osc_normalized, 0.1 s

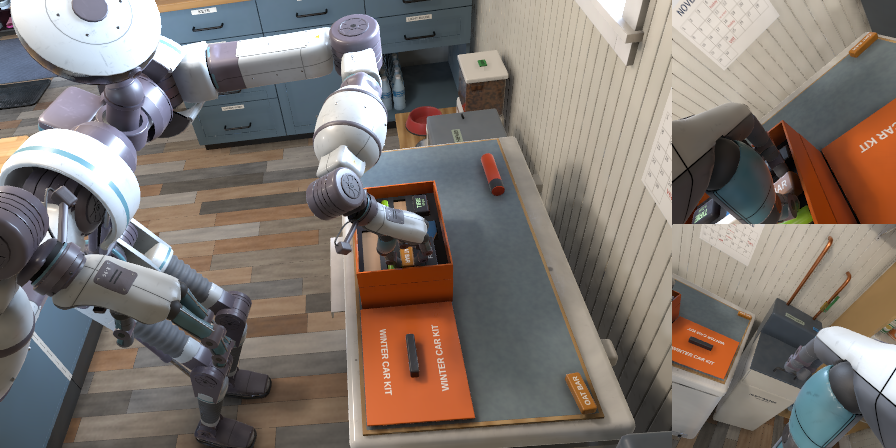R 426 -503 418, 0 -1 -100, 100 0 0, 119, tips 21 -14 152, 30 130 154, 6 130 155. L 685 -74 123, 1 15 -99, -97 -23 -5, 11, tips 21 -37 153, 23 -80 154, 9 -55 80. Base. Camera 801 -865 1018, -22 69 -69, 97 19 -13

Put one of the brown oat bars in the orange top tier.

[0.000, 0.000, 0.000, 0.000, 0.000, 0.000, -1.00, 0.000, 0.000, 0.000, 0.000, 0.000, 0.000, 0.000, 0.000, 0.000, 0.000, 0.000, 0.000, 0.000, 0.000, 0.000, 0.81, 0.000, 0.000, 0.000, 0.000, 0.000, 0.000, 0.000, 0.000, 0.000, 0.000, 0.000, 0.000]
